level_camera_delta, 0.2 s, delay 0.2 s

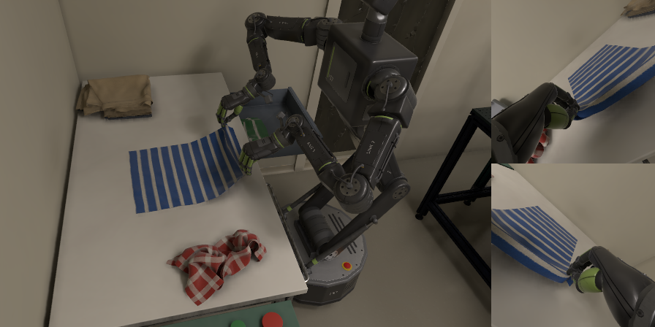R -19 860 1196, -24 97 -7, -91 -25 -33, 0, tips 15 57 117, 22 58 126, 5 59 126, -13 50 122, -28 52 109. L 60 857 945, -24 97 -8, 95 25 20, 0, tips 19 -55 118, 23 -61 127, 4 -51 124, -13 -48 122, -28 -51 109. Base. Camera 1759, 4 66 75, 100 -6 0

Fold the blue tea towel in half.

R500501501500500500500t506522484i497474487m500485492r500500500l500500500 L499501500500500499500t502475483i496531485m501509495 B500500500
